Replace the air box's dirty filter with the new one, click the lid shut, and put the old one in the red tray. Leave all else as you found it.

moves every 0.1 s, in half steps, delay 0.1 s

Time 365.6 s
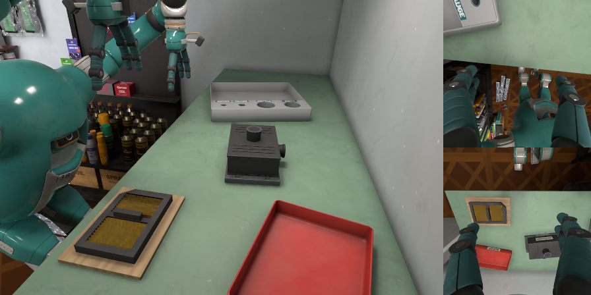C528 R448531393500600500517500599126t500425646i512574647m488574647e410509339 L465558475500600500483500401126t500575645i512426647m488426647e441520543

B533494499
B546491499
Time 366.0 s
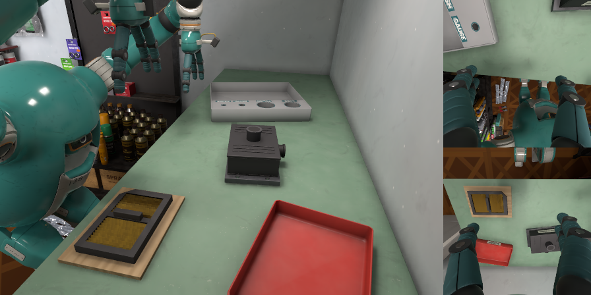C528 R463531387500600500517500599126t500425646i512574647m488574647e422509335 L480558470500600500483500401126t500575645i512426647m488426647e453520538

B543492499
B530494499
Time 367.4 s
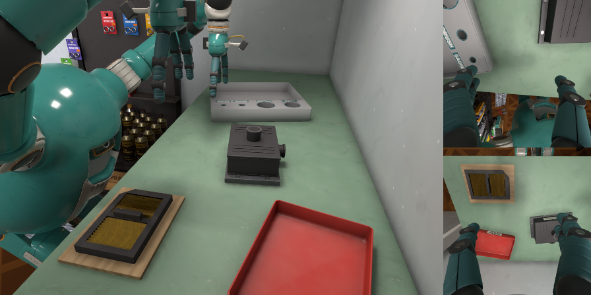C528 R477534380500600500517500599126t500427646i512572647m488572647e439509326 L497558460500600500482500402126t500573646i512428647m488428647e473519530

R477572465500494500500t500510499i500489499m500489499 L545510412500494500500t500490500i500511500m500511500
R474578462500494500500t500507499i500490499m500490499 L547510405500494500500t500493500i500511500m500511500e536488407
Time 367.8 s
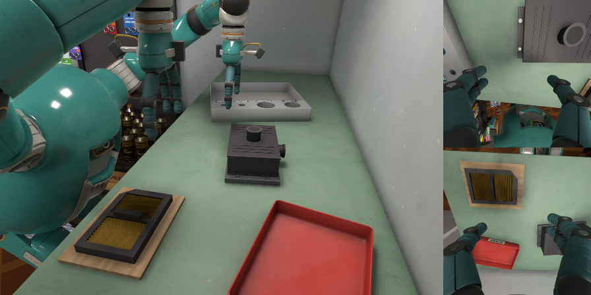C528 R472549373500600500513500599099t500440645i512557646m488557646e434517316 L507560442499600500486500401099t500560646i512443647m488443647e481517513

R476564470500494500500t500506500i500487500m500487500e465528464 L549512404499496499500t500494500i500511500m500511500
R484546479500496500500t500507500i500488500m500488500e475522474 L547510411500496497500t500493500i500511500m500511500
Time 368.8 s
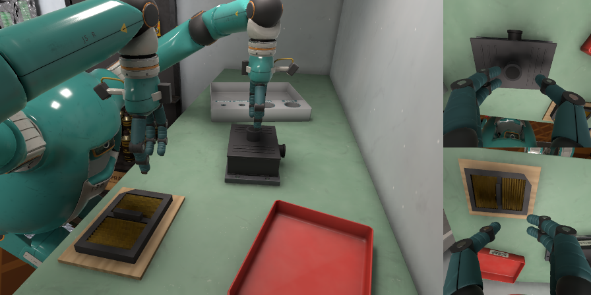C528 R467562366500600500509500600042t500465646i512524647m488524647e426524307 L521564414500600500491500400058t500540646i512466647m488466647e487520479

Rt500509500i500499500m500499500 L500500500t500494499i500504499m500504499
Rt500506498i500494498m500494498 Lt500498500i500498500m500498500
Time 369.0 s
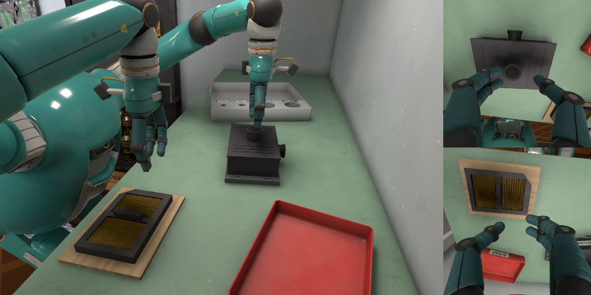C528 R467563366500600500509500600033t500472646i512522647m488522647e426525307 L521564414500600500491500400051t500536645i512468647m488468647e487520479

R500500500500498500500t500503500i500499500m500499500
Rt500505499i500496499m500496499 L500502503
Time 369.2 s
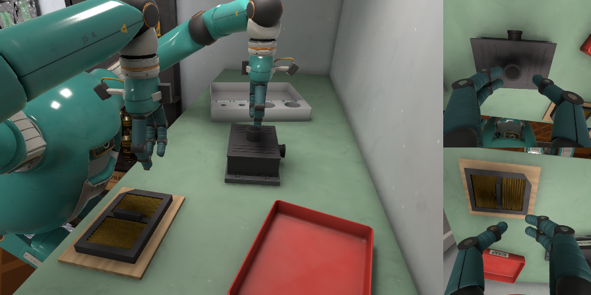C528 R467563366500600500509500600027t500476645i512520646m488520646e426525307 L521564414500600500491500400050t500535645i512468646m488468646e487520479

Rt500501501i500501501m500501501 L498514510
Rt500504499i500497499m500497499 L496528517
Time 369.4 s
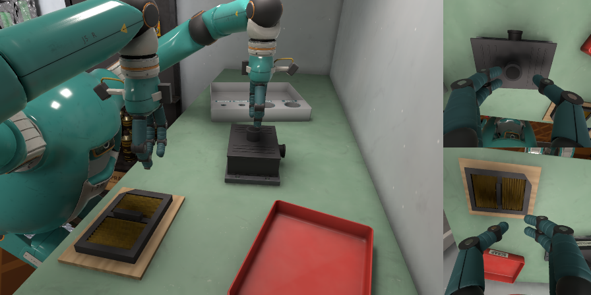C528 R467563366500600500508500600024t500478645i512519646m488519646e426525307 L521564415500600500491500400052t500535645i512467646m488467646e487520479

Rt500500501i500502501m500502501 L496542514
L500546506
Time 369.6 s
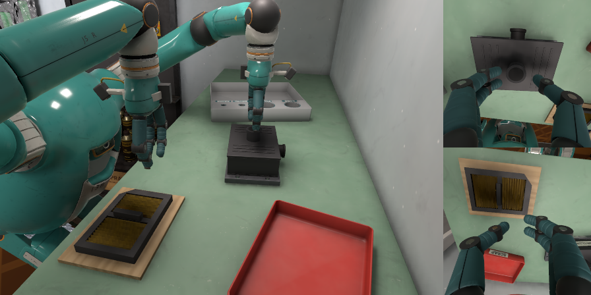C528 R467562366500600500508500600022t500479645i512519646m488519646e426525307 L520568416500600500491500400052t500535645i512467646m488467646e487521482

Ri500502501m500502501 L500542500
L500530500
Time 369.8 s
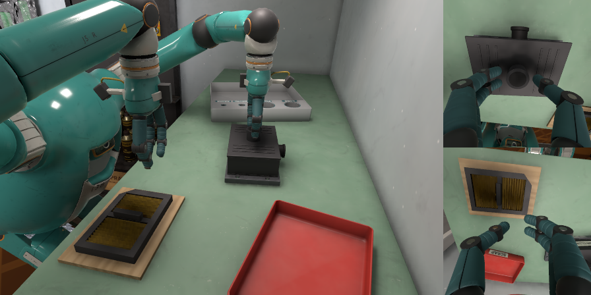C528 R467563366500600500508500600025t500478646i512520647m488520647e426525307 L520573417500600500491500400052t500535645i512467646m488467646e489523484

L500516500
L500506500
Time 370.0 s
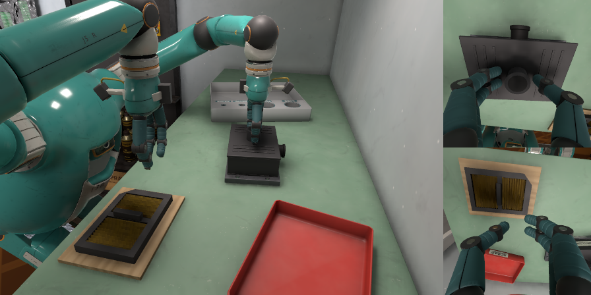C528 R467563366500600500508500600025t500478646i512520647m488520647e426525307 L520576417500600500491500400052t500535645i512467646m488467646e489524485

hold
hold
Lt500496500i500504500m500504500
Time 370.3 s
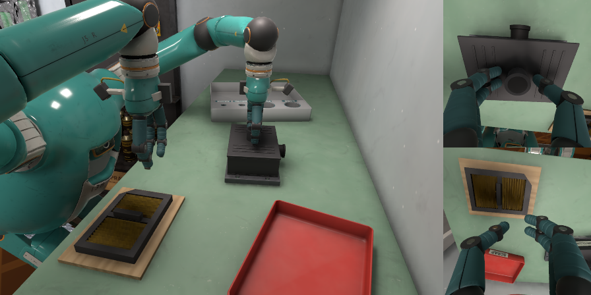C528 R467563366500600500508500600025t500478646i512520647m488520647e426525307 L520576417500600500491500400052t500535645i512467646m488466646e490525485

L500502500t500488500i500512500m500512500
Lt500488500
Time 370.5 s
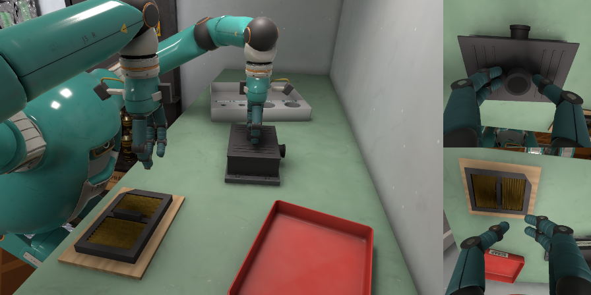C528 R467563366500600500508500600025t500478646i512520647m488520647e426525307 L520576417500600500491500400048t500533645i512468647m488468646e490525485

Lt500488500i500512500m500512500
Lt500497499i500501499m500501499
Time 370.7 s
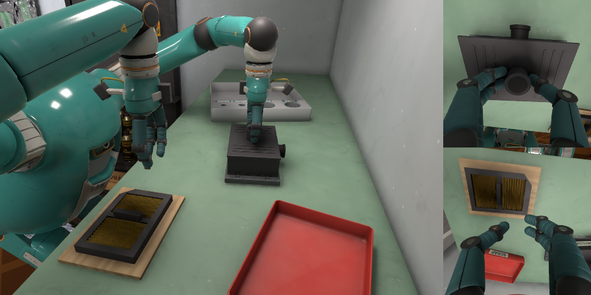C528 R467562366500600500508500600025t500478646i512520647m488520647e426525307 L520576417500600500491500400034t500527646i512476647m488475647e490525485

L501502501t500488495i500506497m500506497
Lt500480491i500512495m500513495
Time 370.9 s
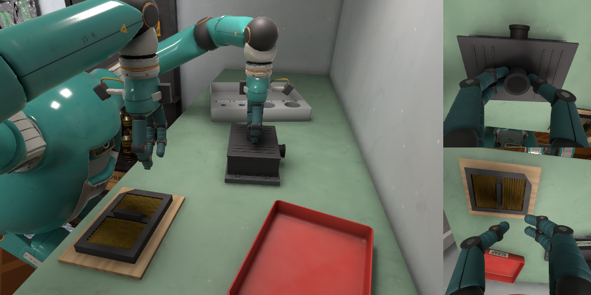C528 R467563366500600500508500600025t500478646i512520647m488520647e426525307 L520576417500600500491500400032t500526646i512478646m488476646e490525485

Lt500478491i500514495m500515495
Lt500476491i500516495m500517495
L500498503t500477491
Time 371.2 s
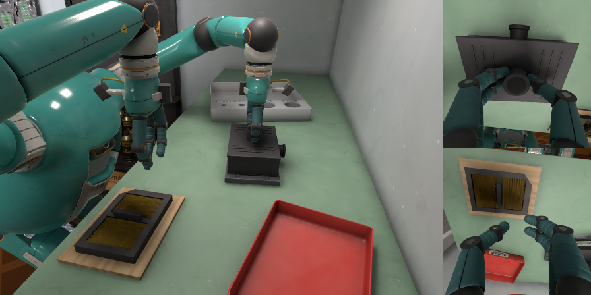C528 R467563366500600500508500600025t500478646i512520647m488520647e426525307 L520576416500600500491500400029t500524645i512479645m488477645e490525485

L500492503
R503500503 L500482503
R516502515 L501468504
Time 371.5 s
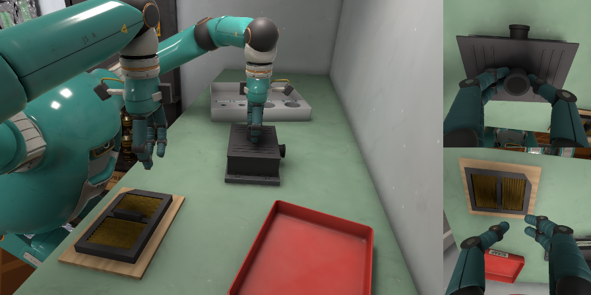C528 R467563366500600500508500600025t500478646i512520647m488520647e426525307 L520576416500600500491500400029t500524645i512479645m488478646e490525485

R532504533 L499458511
R552506550 L502468541
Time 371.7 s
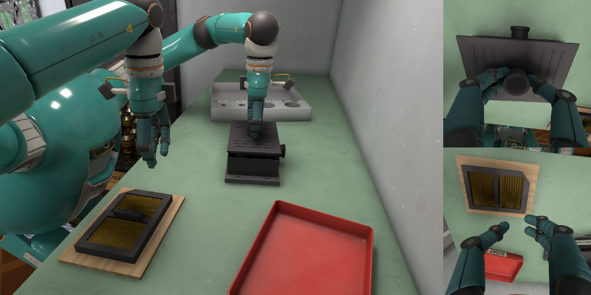C528 R470563368500600500508500600025t500478646i512520647m488520647e428524308 L520572417500600500491500400028t500524645i512479646m488477646e489524484

R567508564 L507476574e490484565
R573510571 L508484597i500513495m500519493
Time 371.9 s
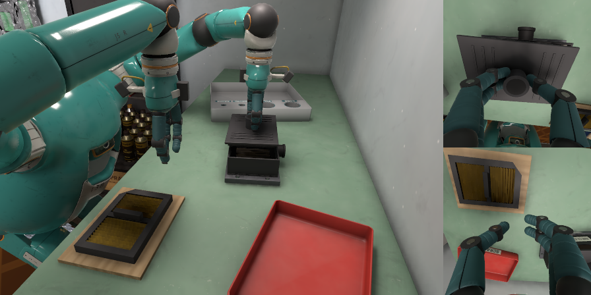C528 R476564374500600500508500600025t500478646i512520647m488520647e434523312 L520569422500600500491500400027t500523645i512482645m488476646e488522487

R573510571e568488565 L506492607
R572510570e564490569 L506498609i500507498m500523492
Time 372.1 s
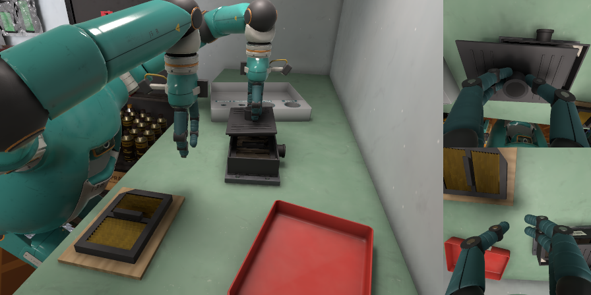C528 R484565382500600500508500600025t500478646i512520647m488520647e442521319 L521568433500600500491500400023t500521644i512486643m488474646e487521496

R572508570e561494572 L507500608t500480492m500527491
R572508570501500499500e558500574 L507500608
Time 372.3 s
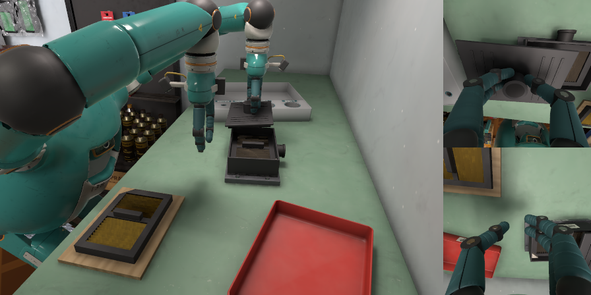C528 R491566389500600500509501600025t500478646i512520647m488520647e449520326 L522568445500600499491499400022t500520644i512487643m488474647e485522507

R573510571e555504580 L506500609
R573510571e550506584 L507500611
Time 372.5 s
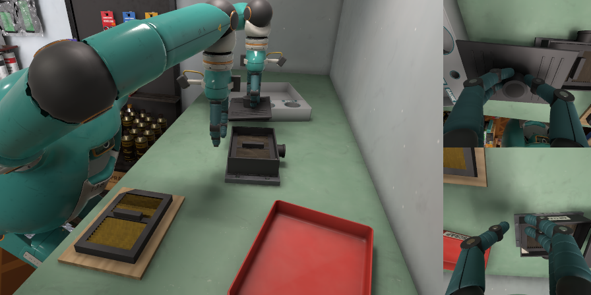C528 R499567397500600500509500600025t500478646i512520647m488520647e455520334 L522568457500600499491499400022t500520644i512487644m488474647e483523516

R572510570500500500500e546510588 L506500609
R568508565e539512586 L506500604
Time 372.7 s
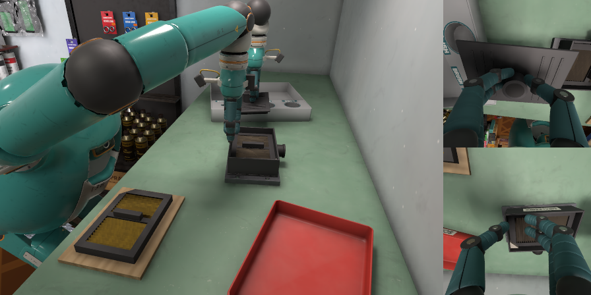C528 R507568405499600500509500600025t500478646i512520647m488520647e461521344 L523568469500600499491499400022t500520644i512487644m488474647e479524525

R562508558 L507500593
R546506543 L506498570i500505499m500528490
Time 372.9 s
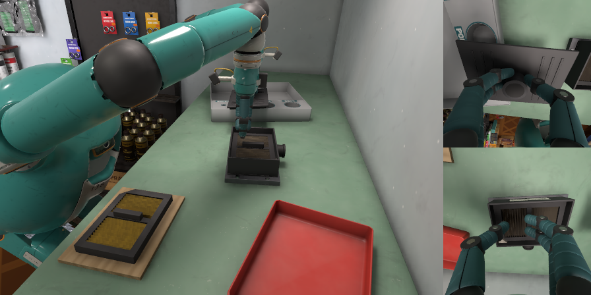C528 R514569412499600500509500600025t500478646i512520647m488520647e466522353 L524568480500600499491499400022t500520644i512487644m488474647e475526532

R529504527 L503500546
R515500514 L500498521
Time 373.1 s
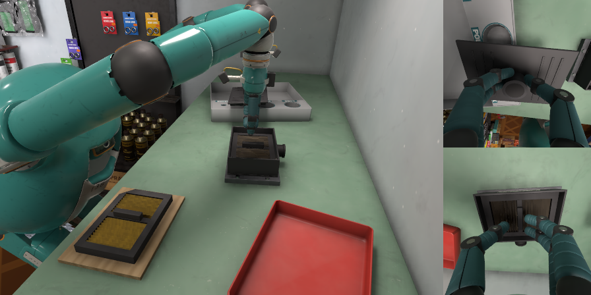C528 R518570415499600500509500600025t500478646i512520647m488520647e468524361 L524568485500600499491499400022t500520644i512487644m488474647e473528536

hold
L500498500i500503499
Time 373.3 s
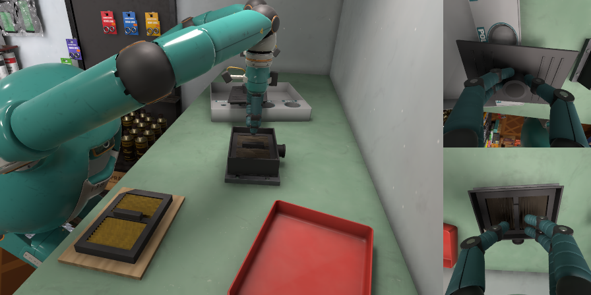C528 R520570417499600500509500600025t500478646i512520647m488520647e469525364 L524568488500600500491500400022t500520644i512487644m488474647e472528538

hold
R500502500
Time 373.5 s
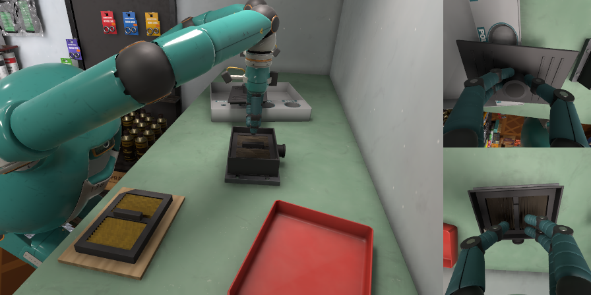C528 R520570417499600500509500600025t500478646i512520647m488520647e469525364 L524568488500600500491500400022t500520644i512487644m488474647e472528538

R501514499 Lt500481493i500503500m500527490
R500530497500502500500
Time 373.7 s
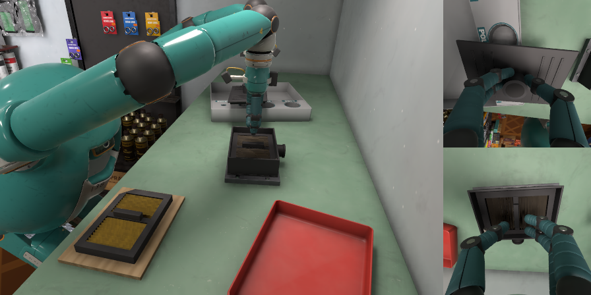C528 R520570417500600500509500600025t500478646i512520647m488520647e469525364 L524568488500600500491500400022t500520644i512487644m488474647e472528538

R500542497
R501546499
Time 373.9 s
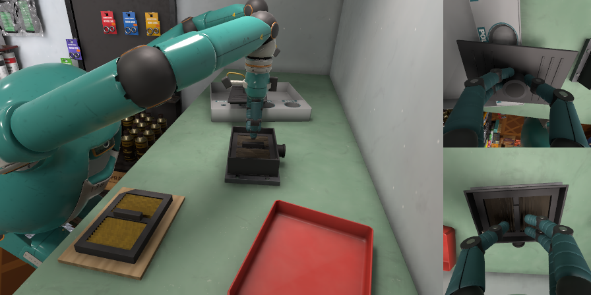C528 R520573417500600500509500600025t500478646i512520647m488520647e469526363 L524568488500600500491500400022t500520644i512487645m488474647e472528538

R501538499501500499500e503508492 Lt500483493i500501500m500525491
R500526500e501504492 Lm500524491
